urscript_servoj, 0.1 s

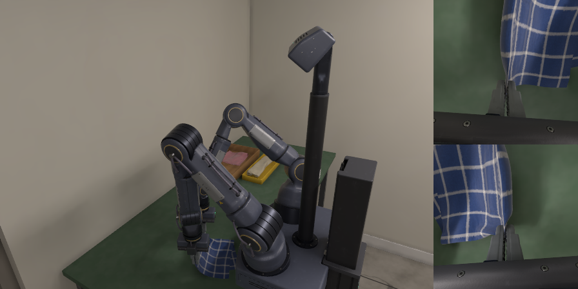R joints -27 59 6 103 -34 33 -51, 380 54 68, -4 8 -100, 92 40 0, 3. L joints -6 38 -11 134 -55 10 -16, 323 188 68, 4 -8 -100, -92 -40 0, 3. Torso joints 583. Base. Camera -215 876 922, 48 -78 -40, -86 -51 -4
servoj([-0.4784, 1.0310, 0.1122, 1.7958, -0.5906, 0.5746, -0.8895]) # right
rq_move(249) # right
servoj([-0.0979, 0.6593, -0.1945, 2.3346, -0.9553, 0.1776, -0.2774]) # left
rq_move(247) # left
set_torso([0.583])
set_base([0.000, 0.000, 0.0000])

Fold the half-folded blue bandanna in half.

servoj([-0.4884, 1.0165, 0.1105, 1.8022, -0.5898, 0.5849, -0.8831]) # right
rq_move(255) # right
servoj([-0.0897, 0.6398, -0.1781, 2.3413, -0.9466, 0.1956, -0.2857]) # left
rq_move(241) # left
